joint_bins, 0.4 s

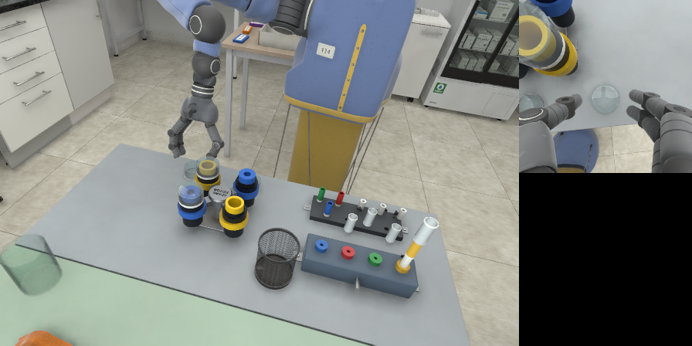R joints 120 52 -120 128 -69 -7 -108, 679 -285 965, 31 0 -95, 1 -100 0, 77, tips 0 -51 176, 15 49 178, -15 49 178. Torso joints 647. Base. Camera 1322 144 1549, -73 -25 -64, -39 92 9

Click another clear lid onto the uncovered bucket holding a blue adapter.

118 127 126 126 133 118 127 111 128 132 128 128 124 128 128 124 128 128 128 128 128
